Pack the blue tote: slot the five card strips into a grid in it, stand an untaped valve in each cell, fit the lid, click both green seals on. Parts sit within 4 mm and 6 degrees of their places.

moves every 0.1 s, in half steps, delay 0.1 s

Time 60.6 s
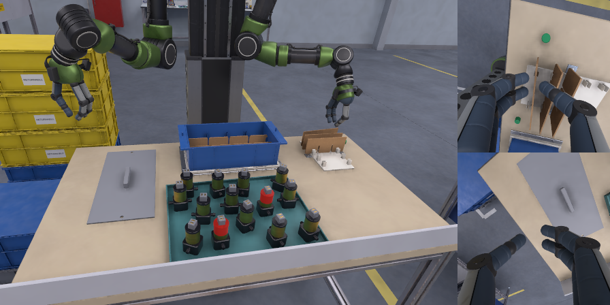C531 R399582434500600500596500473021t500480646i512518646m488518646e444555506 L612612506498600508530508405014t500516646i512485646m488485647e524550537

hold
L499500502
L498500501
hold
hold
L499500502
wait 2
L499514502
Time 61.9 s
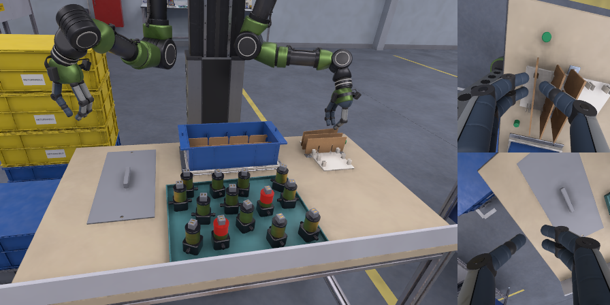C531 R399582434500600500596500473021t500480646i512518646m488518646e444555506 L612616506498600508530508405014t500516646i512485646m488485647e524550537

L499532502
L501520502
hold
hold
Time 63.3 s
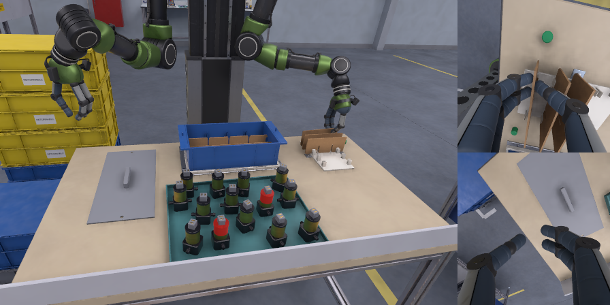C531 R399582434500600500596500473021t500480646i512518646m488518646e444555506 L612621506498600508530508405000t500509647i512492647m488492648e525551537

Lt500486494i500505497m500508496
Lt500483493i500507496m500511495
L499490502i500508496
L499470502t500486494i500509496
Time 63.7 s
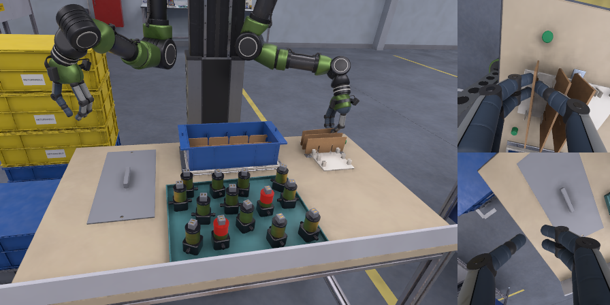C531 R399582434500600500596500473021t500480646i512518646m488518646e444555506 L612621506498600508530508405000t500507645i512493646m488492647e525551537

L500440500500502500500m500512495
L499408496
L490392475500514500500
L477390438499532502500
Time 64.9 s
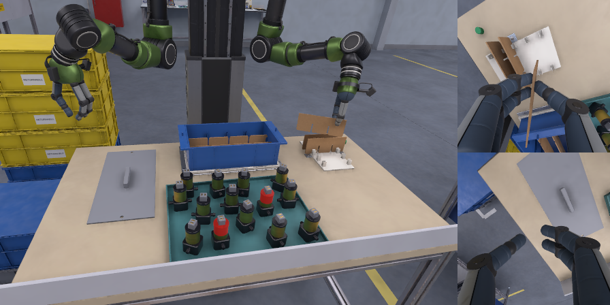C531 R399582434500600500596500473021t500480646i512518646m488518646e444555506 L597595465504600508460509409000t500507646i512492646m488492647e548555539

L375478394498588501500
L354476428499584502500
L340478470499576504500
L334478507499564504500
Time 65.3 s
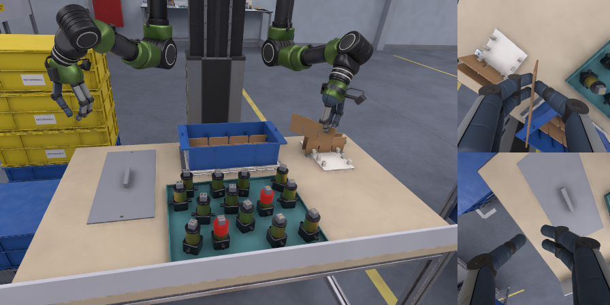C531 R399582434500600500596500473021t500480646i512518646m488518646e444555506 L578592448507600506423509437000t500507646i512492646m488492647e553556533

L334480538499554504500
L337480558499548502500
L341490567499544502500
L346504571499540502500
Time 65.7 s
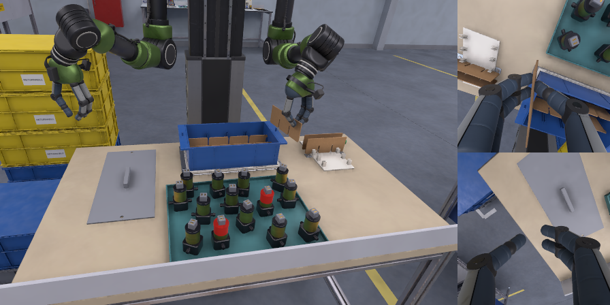C531 R399582434500600500596500473021t500480646i512518646m488518646e444555506 L555589452508600504409509460000t500507646i512492646m488492647e553555539

L370526560499532502500
L408548544499524502500
L448552525
L475540514
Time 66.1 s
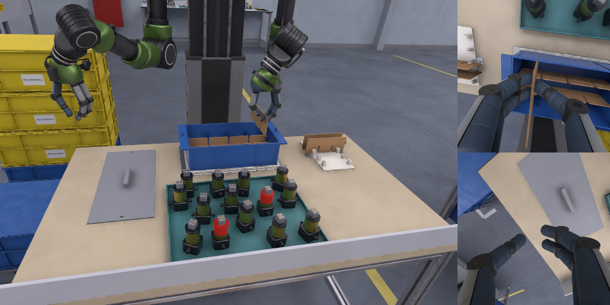C531 R399582434500600500596500473021t500480646i512518646m488518646e444555506 L532593461509600502403509480000t500507646i512492646m488492647e557554548

hold
hold
hold
hold
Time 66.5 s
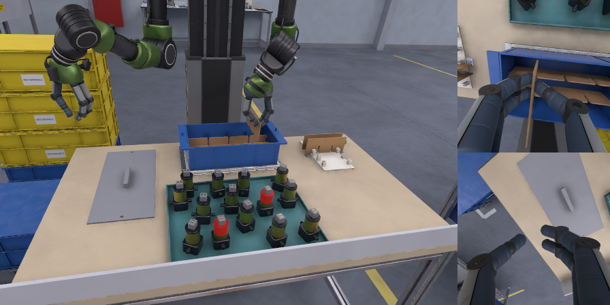C531 R399582434500600500596500473021t500480646i512518646m488518646e444555506 L530596462508600502402508481000t500507646i512492646m488492647e558554549

hold
L499502502500498500500
L499510502
L501518502
L501526504
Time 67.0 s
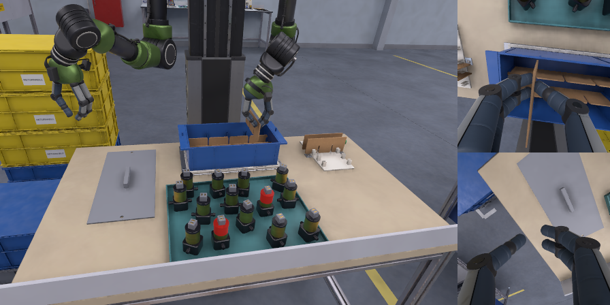C531 R399582434500600500596500473021t500480646i512518646m488518646e444555506 L530598462508600502402508480000t500507646i512492646m488492647e558554549

L501532502
L501534502t500488494i500510495
L501532502
L501528504
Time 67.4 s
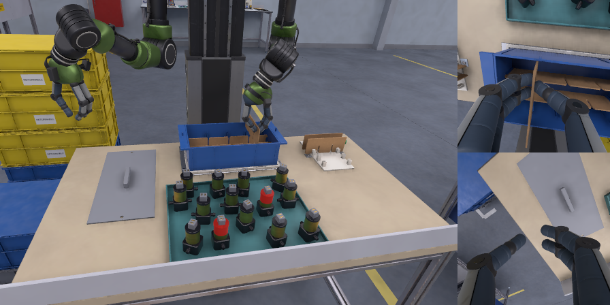C531 R399582434500600500596500473021t500480646i512518646m488518646e444555506 L530602462508600502402508480000t500507646i512492646m488492647e558554549

L499522502
L499516502
L499514502
L501512502
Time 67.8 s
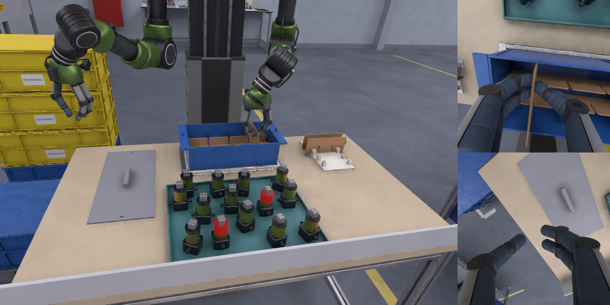C531 R399582434500600500596500473021t500480646i512518646m488518646e444555506 L530606462508600502402508480000t500507645i512492646m488493647e558553550

L501514504
L501516502
L499518502
L499514502
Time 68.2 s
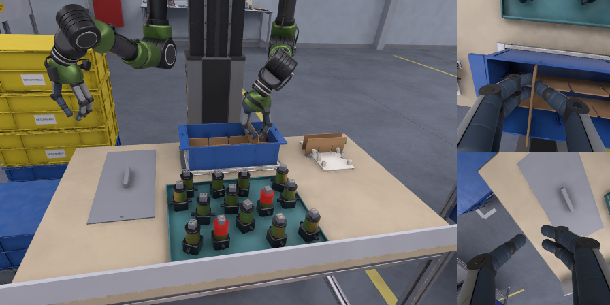C531 R399582434500600500596500473021t500480646i512518646m488518646e444555506 L530608462508600502402508480000t500507645i512493646m488492647e558553550

L499508502500500500500
hold
hold
hold
L501508502
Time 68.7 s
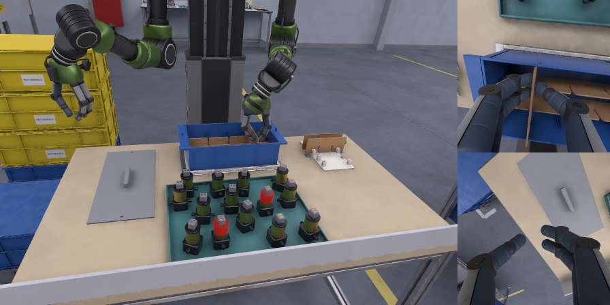C531 R399582434500600500596500473021t500480646i512518646m488518646e444555506 L530610462508600502402508480000t500507645i512493646m488492647e558553550

L501518502
L501532502
L501540502
L501542502
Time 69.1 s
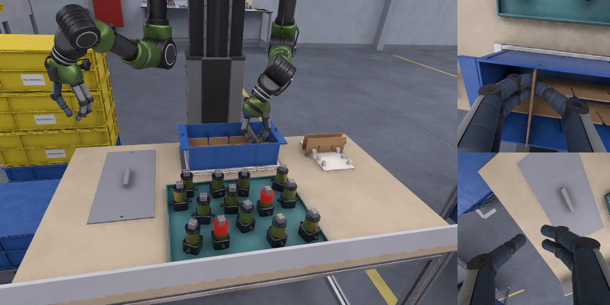C531 R399582434500600500596500473021t500480646i512518646m488518646e444555506 L530614462508600502402508480000t500507645i512493646m488493647e558553550

L501542502
L499534502
L499524502
L499514502
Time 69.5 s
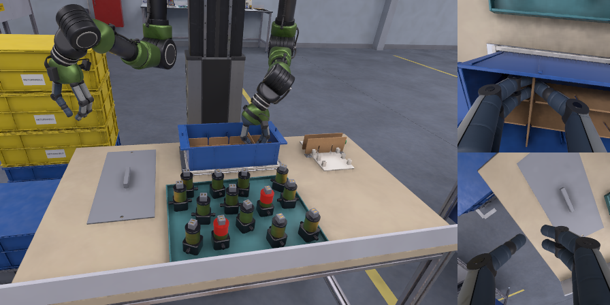C531 R399582434500600500596500473021t500480646i512518646m488518646e444555506 L530620462508600502402508480000t500507645i512493646m488492647e558554549

hold
hold
hold
L501500502
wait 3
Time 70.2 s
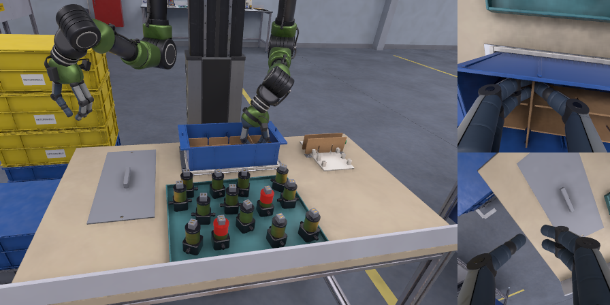C531 R399582434500600500596500473021t500480646i512518646m488518646e444555506 L530621462508600502402508480000t500507645i512492646m488493647e558554549

Lt500491497i500508497m500509496
Lt500497499i500503499m500503499
Lt500501500i500499500m500499500
Lt500502500i500498500m500498500
Lt500503500i500497500m500497500
Lt500504500i500496500m500496500
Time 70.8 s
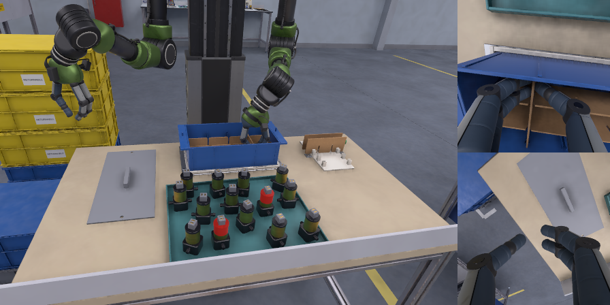C531 R399582434500600500596500473021t500480646i512518646m488518646e444555506 L530621462508600502402508480003t500510646i512490646m488490647e558554549

Lt500505500i500495500m500495500
Lt500504499i500497500
Lm500498499
hold
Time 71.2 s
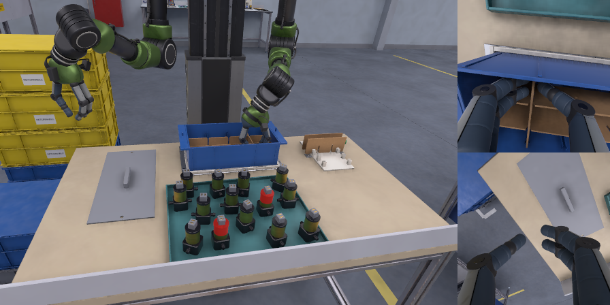C531 R399582434500600500596500473021t500480646i512518646m488518646e444555506 L530621462508600502402508480012t500515645i512486646m488486647e558554549

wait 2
L499474502
L503444503501498498500
L518406501501490498500
L541386501501480496500
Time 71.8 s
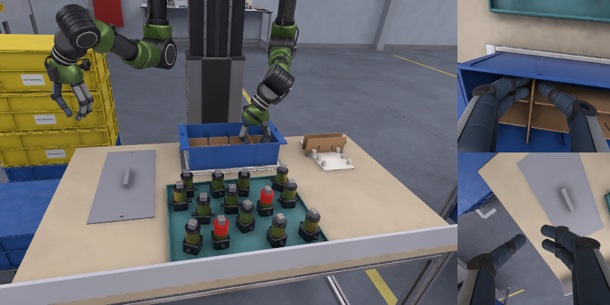C531 R399582434500600500596500473021t500480646i512518646m488518646e444555506 L530616462509600502402509480012t500515645i512486646m488486646e558553550

L583406498502460494500
L623442498505440491500
L652480497505426489500
L666500499507418489500
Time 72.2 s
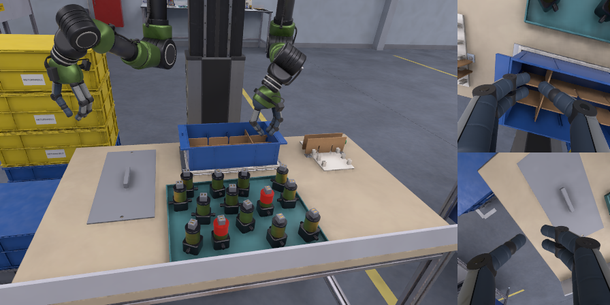C531 R399582434500600500596500473021t500480646i512518646m488518646e444555506 L544603462510599506410512459012t500515645i512486646m488486646e554553552

L670510508507416488500
L671514519509414488500
L668516537511412489500
L666518553511412490500
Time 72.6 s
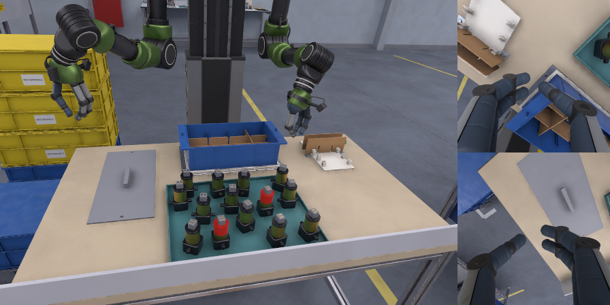C531 R399582434500600500596500473021t500480646i512518646m488518646e444555506 L570604463511598515438519424012t500515645i512486646m488486646e547553549

L659518570513412491500
L653518585512412493500
L647518593512414495500
L639520593512420495500
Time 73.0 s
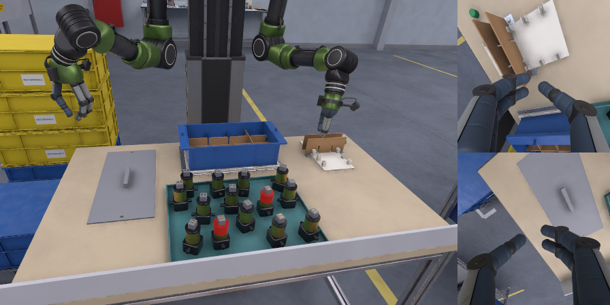C531 R399582434500600500596500473021t500480646i512518646m488518646e444555506 L592606472505597524475525406012t500515645i512486646m488486646e544554545

L613528580511434497500
L583534560509452498500
L548530536506472500500
L524518519502486499500
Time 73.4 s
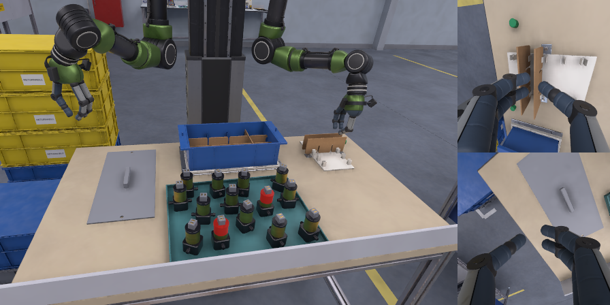C531 R399582434500600500596500473021t500480646i512518646m488518646e444555506 L612611485494595530514531406012t500515645i512486646m488486646e545555538

hold
L503502505501498498500
hold
L499500502
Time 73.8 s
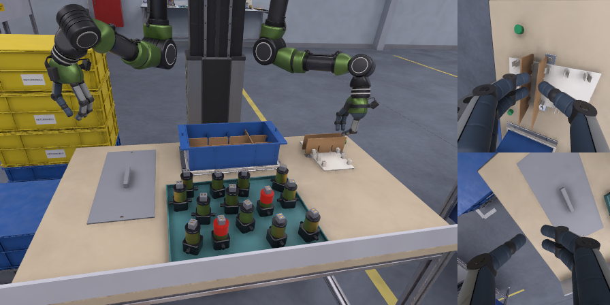C531 R399582434500600500596500473021t500480646i512518646m488518646e444555506 L614612487494595531518532407012t500515645i512486646m488486646e545555537

L500506500
L501518502
L501532502
L501540502
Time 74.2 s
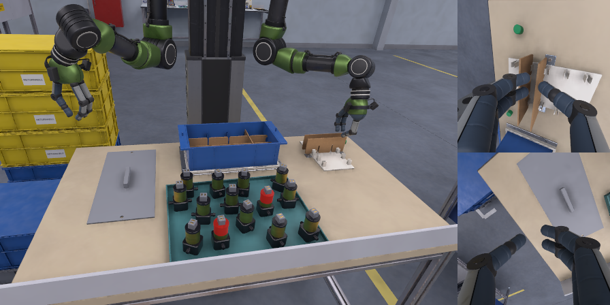C531 R399582434500600500596500473021t500480646i512518646m488518646e444555506 L614614487494595531518532407012t500515645i512486646m488486646e545555537

L499542502
L499536502
L499526502
hold
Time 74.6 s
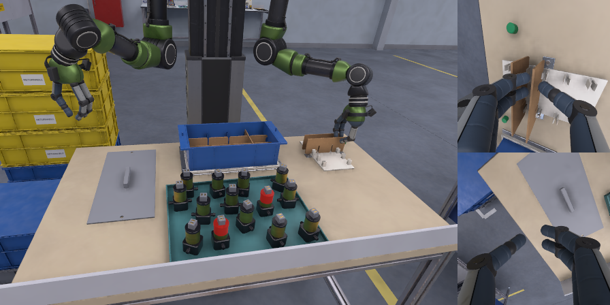C531 R399582434500600500596500473021t500480646i512518646m488518646e444555506 L614621487494595531518532407012t500515645i512486646m488486646e545555537

L499506502
hold
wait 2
Lt500497500i500504500m500503500
Lt500496500i500505500m500504500
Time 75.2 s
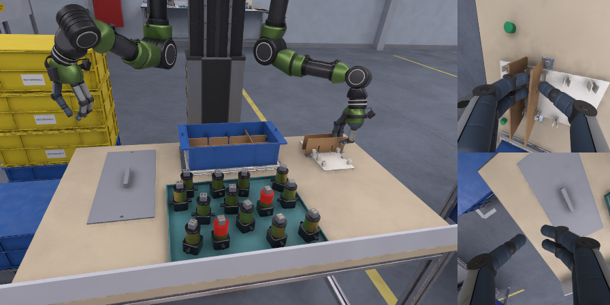C531 R399582434500600500596500473021t500480646i512518646m488518646e444555506 L614622487494595531518532407012t500515645i512486646m488486646e545555537

Lm500504500
Lt500496500i500505500m500504500
Lt500496500i500505500m500504500
Lt500496500i500505500m500504500
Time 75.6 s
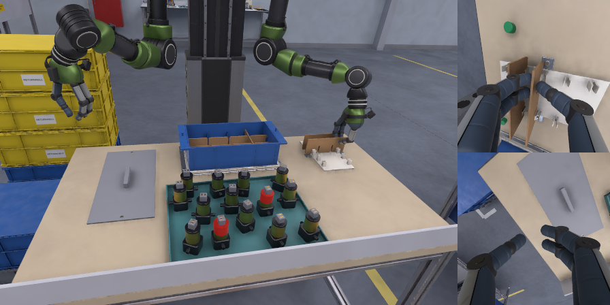C531 R399582434500600500596500473021t500480646i512518646m488518646e444555506 L614622487494595531518532407003t500511645i512492647m488490646e545555537

Lt500501500i500501500m500505500
Lt500497499i500503499m500502499
Lt500492496i500506497m500505497
Lt500486493i500509495m500507496
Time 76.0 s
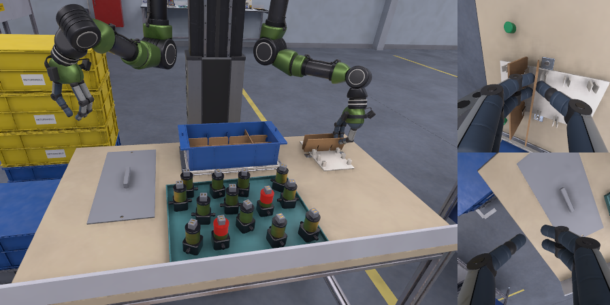C531 R399582434500600500596500473021t500480646i512518646m488518646e444555506 L614622487494595531518532407000t500511646i512493647m488493647e545555537

Li500509495m500508496
L499490502i500509496
L499480502496500499500t500489495
L499468504486500496500i500510496
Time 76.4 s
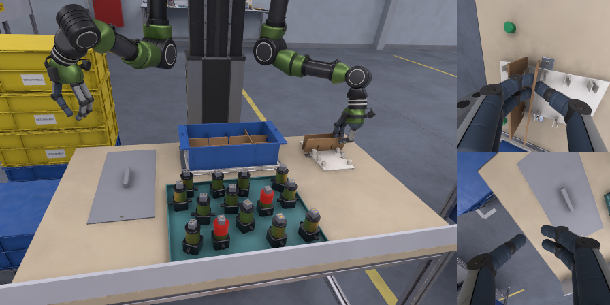C531 R399582434500600500596500473021t500480646i512518646m488518646e444555506 L614621487494595531518532407000t500508644i512494646m488493646e545555537

L501458504476500496500
L501442504479500494500
L498426501486502496500
L485400488494508498500
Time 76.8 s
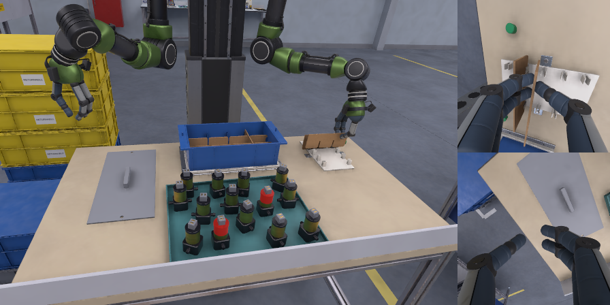C531 R399582434500600500596500473021t500480646i512518646m488518646e444555506 L614614487496598521519522404000t500508644i512494646m488493646e540554539

L466386472498516501500
L436398444498530501500
L410424420496542501500
L388456402496552501500
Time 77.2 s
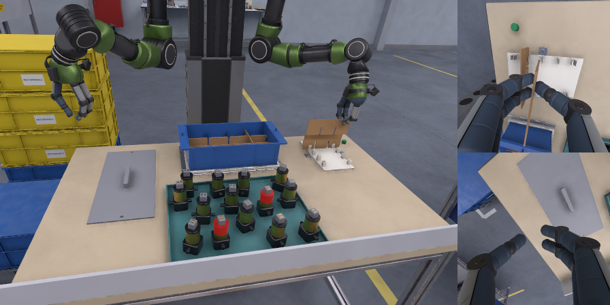C531 R399582434500600500596500473021t500480646i512518646m488518646e444555506 L608598481499598520509520402000t500508644i512494646m488493646e542554542

L378476393496558501500
L372488391495560503500
L367492394495562503500
L358494406495566505500
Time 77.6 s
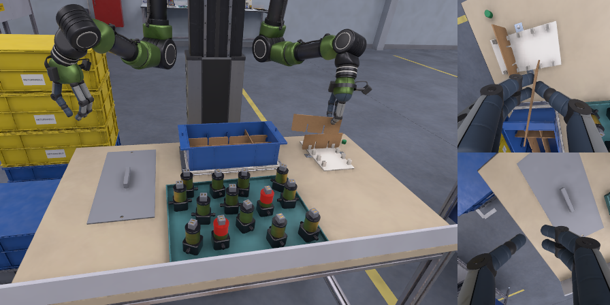C531 R399582434500600500596500473021t500480646i512518646m488518646e444555506 L589593464505598517479518404000t500508644i512494646m488493646e547554543

L350494418493568504500
L340494439493572504500
L335492460495572505500
L330492483494572507500
